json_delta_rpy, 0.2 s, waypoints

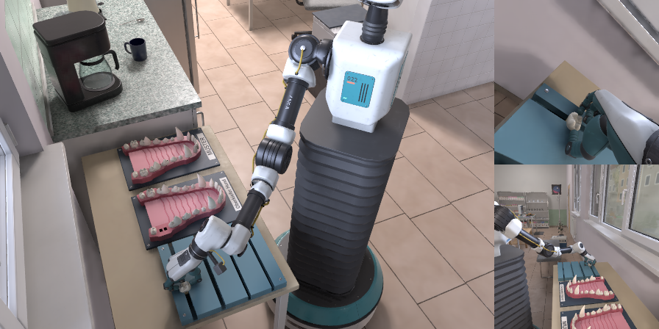R 653 -296 -2, 3 -2 -100, 73 -68 4, 19, tips 17 22 106, 17 67 108, 6 43 74, -10 40 66, -22 39 60. Base. Camera 1180 159 1145, -65 -31 -69, -42 91 0

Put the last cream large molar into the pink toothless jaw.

{"arm": {"position": {"x": -0.5, "y": 0.2, "z": -0.3}, "grip": 0.14, "thumb": {"thumb_x": 0.0, "thumb_y": 3.3, "thumb_z": -1.1}, "index": {"index_x": 1.0, "index_y": -4.0, "index_z": -2.0}, "middle": {"middle_x": 0.0, "middle_y": -0.1, "middle_z": -2.2}, "ring": {"ring_x": 0.0, "ring_y": 0.0, "ring_z": -2.6}, "little": {"little_x": 1.1, "little_y": 0.0, "little_z": -2.8}}, "base": {"forward": -0.4, "left": 0.1, "turn_left": 0.0}}
